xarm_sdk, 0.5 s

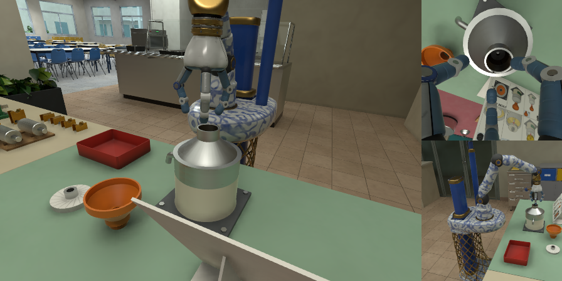R 481 153 255, 2 -1 -100, 0 100 -1, 65, tips 0 -45 146, 34 19 146, -34 19 146. Base. Camera 893 372 400, -82 -39 -42, -45 89 4
arm.set_servo_cartesian([480.8, 153.2, 254.7, -179.7, 1.0, 179.9])
arm.set_gripper_position(392)
arm.move_thumb(0.0, -44.5, 146.3)
arm.move_index(33.5, 19.5, 145.9)
arm.move_middle(-33.8, 19.4, 146.0)
base.move(0.0, 0.0, 0.0)

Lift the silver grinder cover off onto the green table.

arm.set_servo_cartesian([471.7, 161.7, 211.0, -180.0, 0.6, 179.9])
arm.set_gripper_position(397)
arm.move_thumb(0.0, -40.9, 146.6)
arm.move_index(35.5, 20.5, 146.9)
arm.move_middle(-35.8, 20.4, 147.0)
base.move(0.1, -0.2, 0.0)
